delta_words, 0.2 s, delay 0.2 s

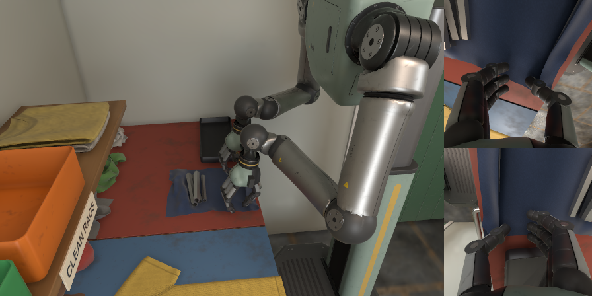R 24 690 940, -17 98 -4, -96 -18 -23, 28, tips 0 -22 144, 23 23 147, 0 23 147, -23 23 147. L 33 690 753, -18 98 -4, 95 19 25, 27, tips 0 22 144, 23 -23 146, 0 -23 147, -23 -23 146. Base. Camera 1511, -1 54 84, 100 3 0

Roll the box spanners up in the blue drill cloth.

R right 21 down 4 away 1 tipaway 0 open 14t500486503i500500500m500500500r500500500 L right 22 down 4 near 1 tipaway 0 open 15t500515503i500500500m500500499r500500500 B500500500
